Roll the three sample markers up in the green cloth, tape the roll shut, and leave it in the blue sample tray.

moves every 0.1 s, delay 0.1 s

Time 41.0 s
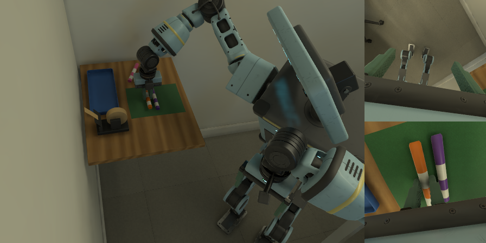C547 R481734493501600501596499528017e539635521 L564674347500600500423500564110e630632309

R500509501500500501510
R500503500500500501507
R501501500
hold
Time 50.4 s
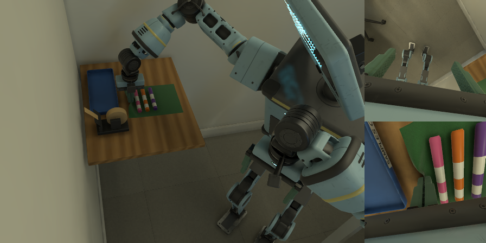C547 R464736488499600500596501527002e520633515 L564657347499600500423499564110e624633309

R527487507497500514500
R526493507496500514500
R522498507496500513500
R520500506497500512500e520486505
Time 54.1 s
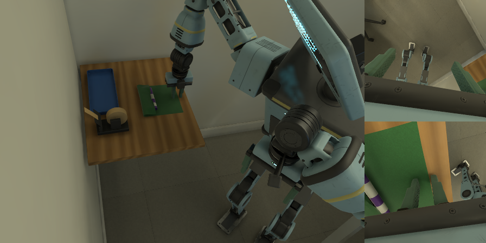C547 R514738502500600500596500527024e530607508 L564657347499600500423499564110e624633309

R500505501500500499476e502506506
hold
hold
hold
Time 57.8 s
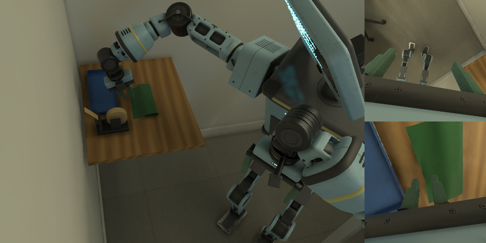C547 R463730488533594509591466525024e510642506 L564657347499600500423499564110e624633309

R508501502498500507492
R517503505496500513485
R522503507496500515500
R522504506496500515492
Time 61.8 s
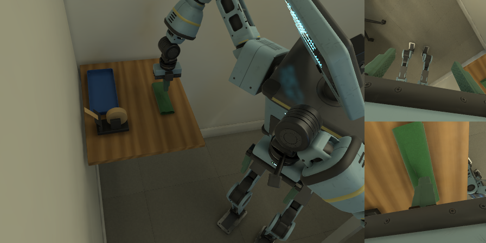C547 R500724498500600500596500527000e538602509 L564657347499600500423499564110e624633309

R464483472499500506500e492497491
R461483470499500506508e487498489
R459484469498499505500e486501491
R458484469498499506508e485504492
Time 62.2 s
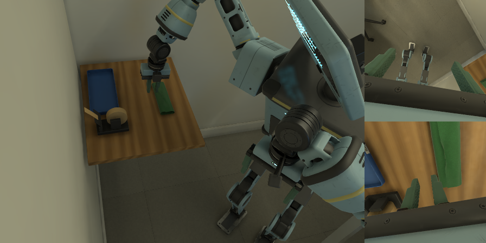C547 R487718488492600498596508527024e535601507 L564657347499600500423499564110e624633309

R459485469499500506500e484506491
R459485468499500506508e483507491
R459486468498499506500e481508490
R458487468498499506508e480510489
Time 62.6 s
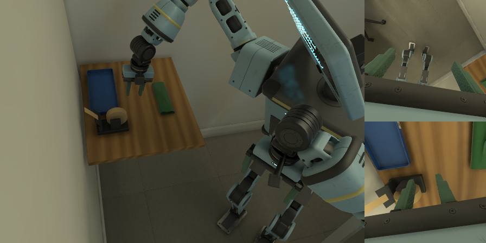C547 R467711472483598495594518528040e528604503 L564657347499600500423499564110e624633309

R458489469498500506500e478512488
R458490468498500506508e478513487
R458489468498499506500e477515485
R459491468498499506500e478516484
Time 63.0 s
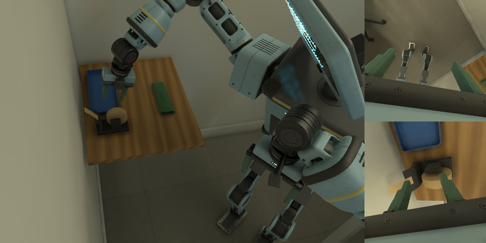C547 R449706458475597492592526528056e518609497 L564656347499600500423499564110e624633309

R464493472499499506500e481513483
R471495478499500506500e485510485
R484497487e492505492 L500500500
Re498501498
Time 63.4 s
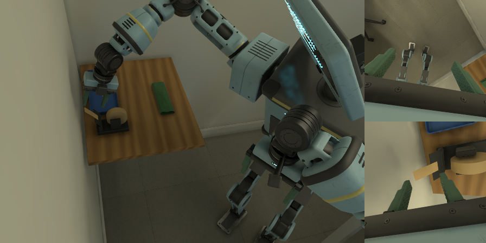C547 R435704447468594491590533528056e510615490 L564657347499600500423499564110e624633309

R499499500
hold
R499502500
R496513501500501500500
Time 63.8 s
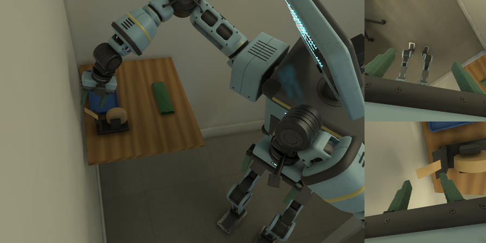C547 R434703446467594490590534527056e509615490 L564657347499600500423499564110e624633309

R492523502499502500500
R493523501e491512494
R494515499e494506493
R497507499e496503495
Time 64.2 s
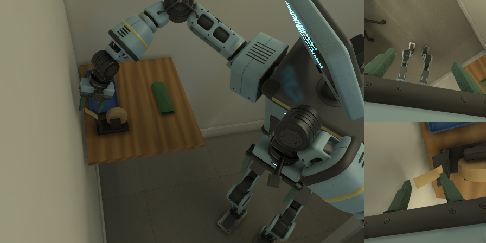C547 R431712447467594490591534525056e506620488 L564657347499600500423499564110e624633309

Re499501500
hold
R501500500500500500478
hold
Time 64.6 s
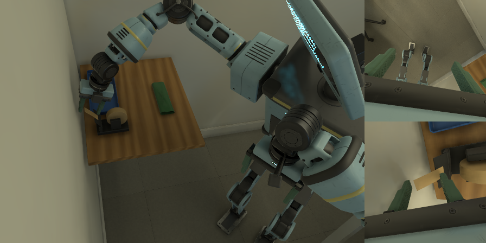C547 R431713447467594490590535525056e505620487 L564656347499600500423499564110e624633309

hold
hold
R500499501500500500486
R501494501
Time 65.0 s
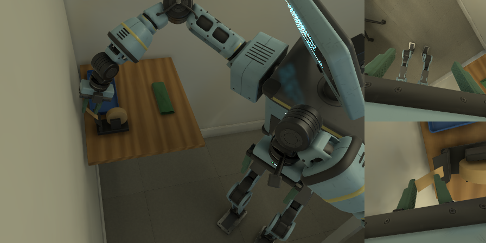C547 R431713447467594490590534525027e505620487 L564657347499600500423499564110e624633309

R503491501
R502492500
hold
hold
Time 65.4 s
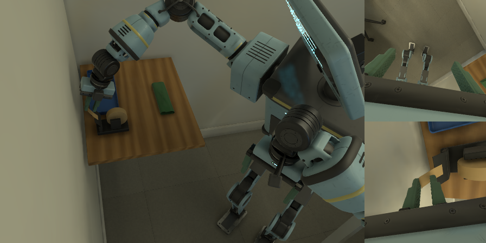C547 R432710447467594490590534525020e507619488 L564657347499600500423499564110e624633309

R500500500500500500480
hold
hold
hold
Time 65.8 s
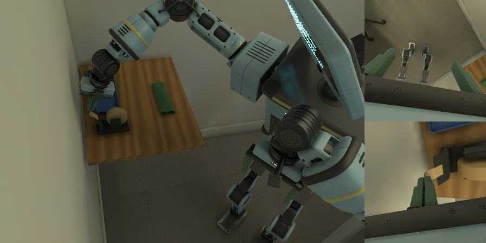C547 R432710447467594490590534525001e507619488 L564657347499600500423499564110e624633309

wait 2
R503498501
R506496502
R508493502
R508490502
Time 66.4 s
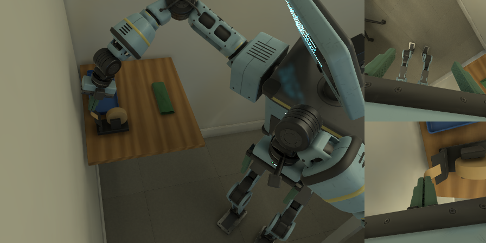C547 R433708447467594490590535525001e508617489 L564657347499600500423499564110e624633309

R506484502
R504477502
R506472502
R511472504501501500500
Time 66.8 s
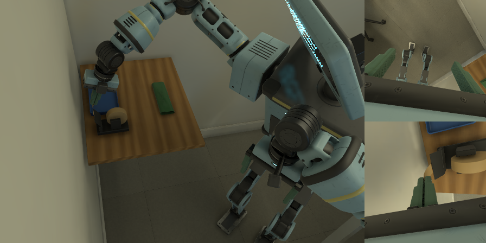C547 R436701448467594490590535525001e511613491 L564657347499600500423499564110e624633309

R521481513501501497500e519483509
R531491523501500495500e523485515
R538497530501500494500e528486520
R542500532502500494500e530486520
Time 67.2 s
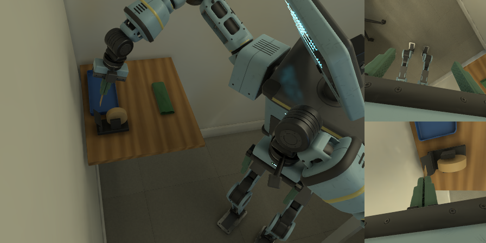C547 R444694453470595491592531525001e519606496 L564657347499600500423499564110e624633309

R545504533502500494500e531487519
R544506533502500494500e531489517
R544509533501500494500e530491515
R543512532501500494500
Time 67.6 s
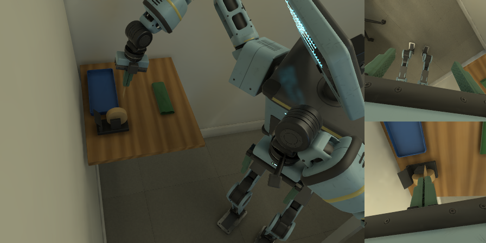C547 R465695469479597494594522526001e533601504 L564657347499600500423499564110e624633309

R543515532502500493500
R542517531502499493500
R541519530502500494500e521496508
R540521530502500494500e518496505
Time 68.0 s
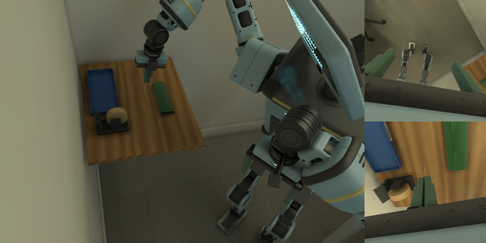C547 R483701483487599496595513527001e545599511 L564657347499600500423499564110e624633309

R540523530502500494500e514499505
R538524528502500494500e510501506
R532523524502500494500e505502505
R525520518501500494500e500503503
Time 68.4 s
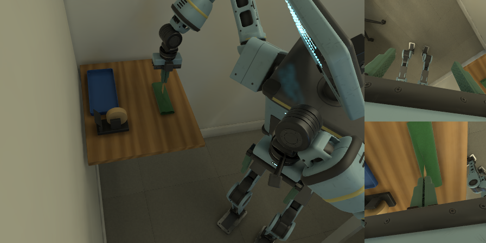C547 R500711496496600498596505527001e552598513 L564656347499600500423499564110e624633309

R514511510501500496500e498502501
R505503503
hold
R500500500
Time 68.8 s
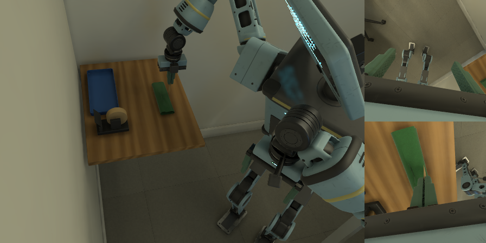C547 R505715500500600499596500527001e552599514 L564656347499600500423499564110e624633309

R499502500
R499510500
R497518499
R490515497
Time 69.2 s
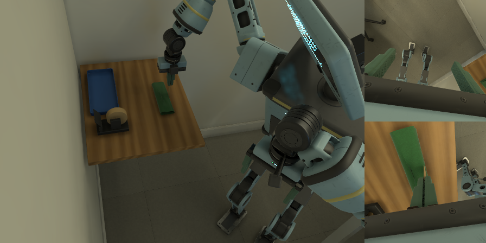C547 R505717500500600500596500527001e550600514 L564657347499600500423499564110e624633309

R484508495
R481507495
R480512495
R482517495
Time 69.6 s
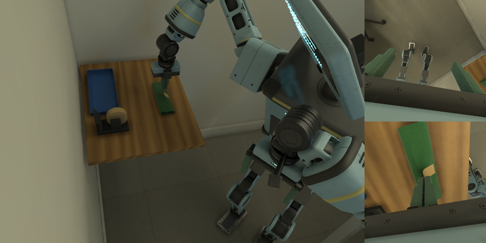C547 R499722498500600500596500527001e542604514 L564657347499600500423499564110e624633309

R486521496
R491520498501500500500
R495517499
R498513500
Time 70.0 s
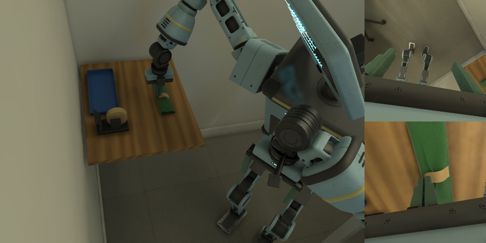C547 R493730497500600500596500527001e533611514 L564657347499600500423499564110e624633309

R499509500
R498504499
R497503499500500500511
R493503498
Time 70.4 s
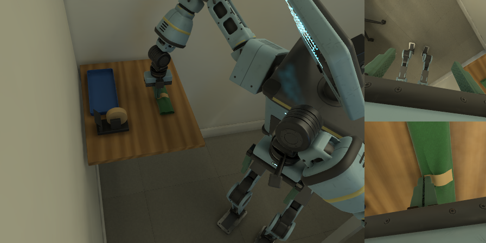C547 R492734496500600500596500527001e531613513 L564657347499600500423499564110e624633309

R491502497500500500525
R494502498
hold
hold
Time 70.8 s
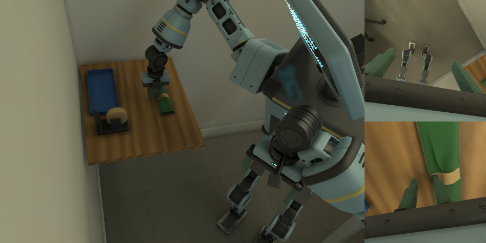C547 R489734495500600500596500527030e529615513 L564657347499600500423499564110e624633309

R500502500
R500496500
R501489500
R501479500
R503473500
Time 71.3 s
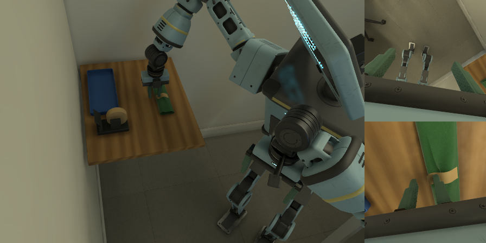C547 R489732496500600500596500527030e531614514 L564657347499600500423499564110e624633309

R512480503
R522493506500500499483
R525500507
R523503506e509491498
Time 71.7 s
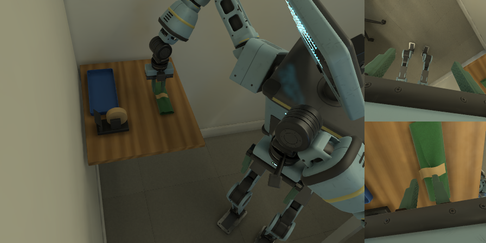C547 R494724497500600500596500527021e538607514 L564657347499600500423499564110e624633309

R514502503e504494498
Re501498499
hold
hold
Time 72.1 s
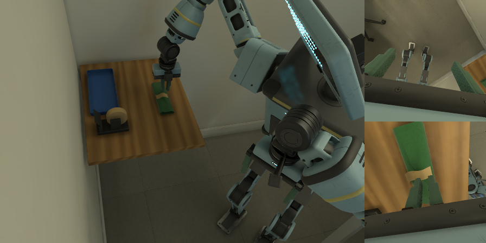C547 R500724498500600500596500527013e541605514 L564656347499600500423499564110e624633309

R500516500
R500529500
R499526500
R499513501
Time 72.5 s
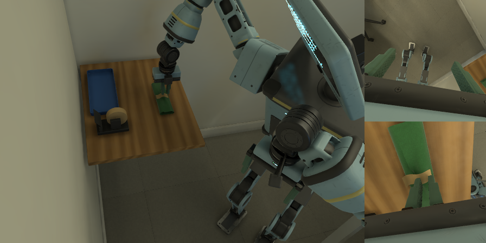C547 R500731498500600500596500527013e536608513 L564657347499600500423499564110e624633309

R501501501
R501497500500500500500
R498497500
R495498499500500500529
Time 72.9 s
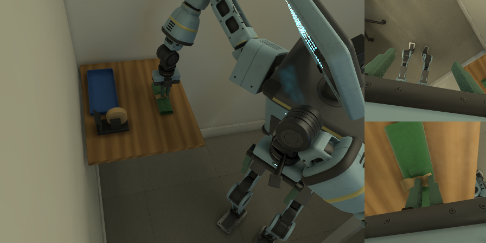C547 R500733499500600500596500527013e534610513 L564657347499600500423499564110e624633309

R494499498
R495500498500500500540
R497500499500500500540
R499500500500500500528
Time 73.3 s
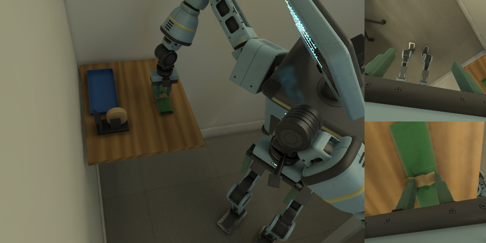C547 R498732498500600500596500527043e534610513 L564657347499600500423499564110e624633309

hold
hold
hold
R500501500
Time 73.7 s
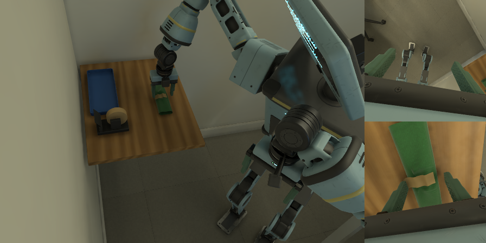C547 R498732498500600500596500527071e534610513 L564657347499600500423499564110e624633309

R500505500
R500510500
R500512500
R500511500
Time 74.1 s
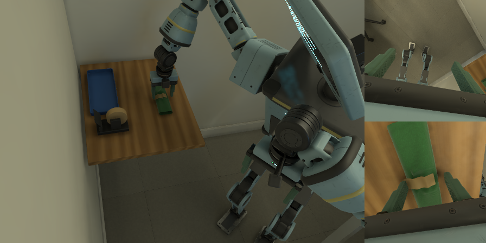C547 R498735498500600500596500527071e532612513 L564657347499600500423499564110e624633309

R500507500
hold
R500500500
R500500500500500500497
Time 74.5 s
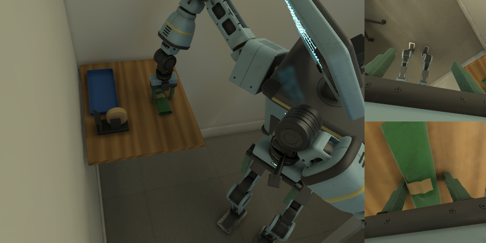C547 R498738498500600500596500527071e530614513 L564657347499600500423499564110e624633309

hold
R500500500500500500497
hold
R501500501500500500497
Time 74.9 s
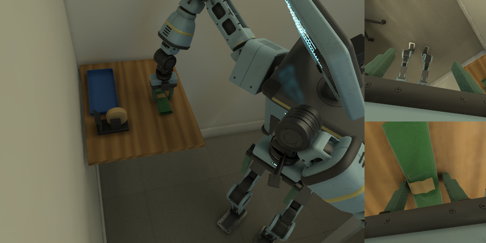C547 R498738498500600500596500527065e530613513 L564657347499600500423499564110e624633309

hold
R501500500500500500497
hold
R500500500500500499497
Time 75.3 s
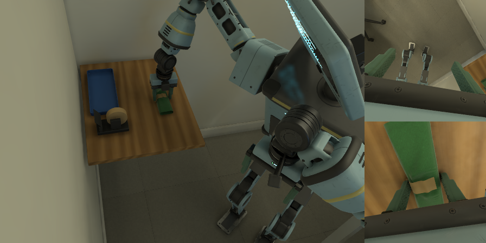C547 R498738498500600500596500527060e530613513 L564657347499600500423499564110e624633309

hold
R500500500500500500497
hold
R501500500500500500497
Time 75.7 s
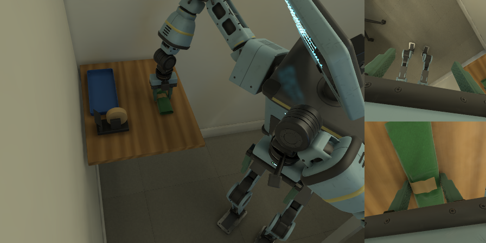C547 R498738498500600500596500527055e530614513 L564657347499600500423499564110e624633309

hold
hold
hold
R501486500
R498473500
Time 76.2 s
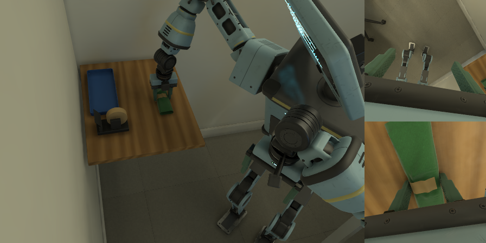C547 R498738498500600500596500527055e530613513 L564657347499600500423499564110e624633309

R484476501
R469487501
R458494502
R453495502
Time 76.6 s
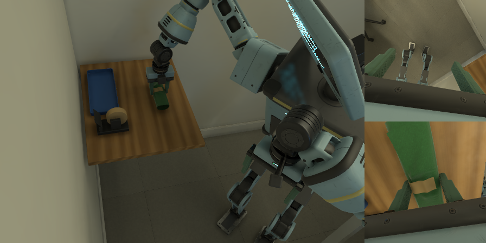C547 R491729498500600500596500527054e534612515 L564657347499600500423499564110e624633309

R452496501
R452497501
R452498502
R451499502
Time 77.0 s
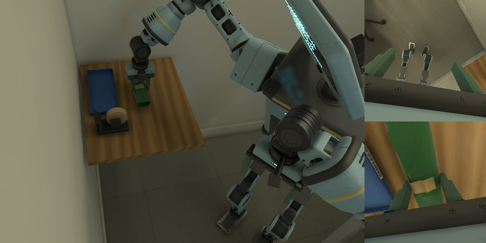C547 R471727499500600500596500527054e527621515 L564657347499600500423499564110e624633309

R452501502
R452502501
R451503501
R452504502
